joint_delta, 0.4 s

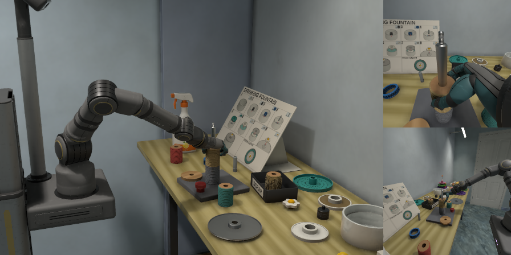R joints 71 38 66 113 14 6 -1, 567 -8 145, 25 64 -73, 94 -35 0, 49, tips 14 3 105, 19 65 105, 4 65 106. Torso joints 512. Base. Camera -49 -1522 722, 31 91 -28, 94 -33 0

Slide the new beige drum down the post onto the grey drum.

R572469543490505565498512t500494500i500508500m500508500 B500500500
